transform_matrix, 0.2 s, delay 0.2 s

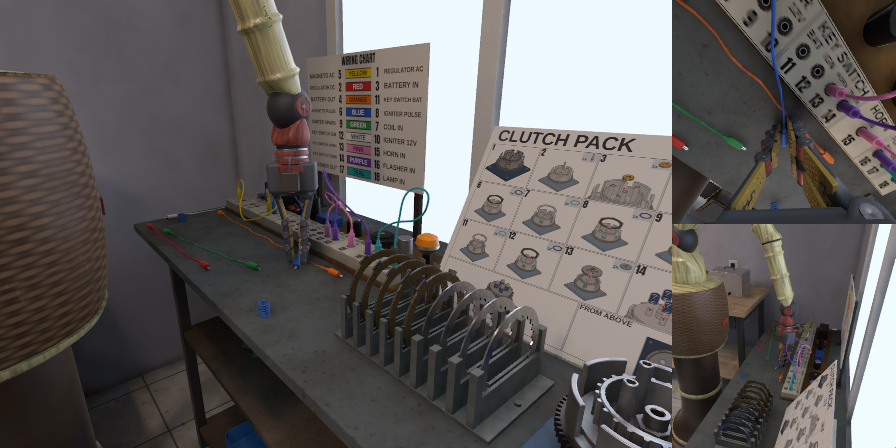R 515 -64 24, -6 -8 -99, 76 -65 1, 11. Camera 104 -704 330, 59 74 -31, 77 -63 -3
matrix: 0.646 0.761 -0.059 0.515 0.757 -0.648 -0.083 -0.064 -0.101 0.009 -0.995 0.024; gripper: 0.011

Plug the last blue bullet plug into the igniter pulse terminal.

matrix: 0.665 0.745 -0.062 0.513 0.743 -0.667 -0.050 -0.062 -0.079 -0.013 -0.997 0.056; gripper: 0.000
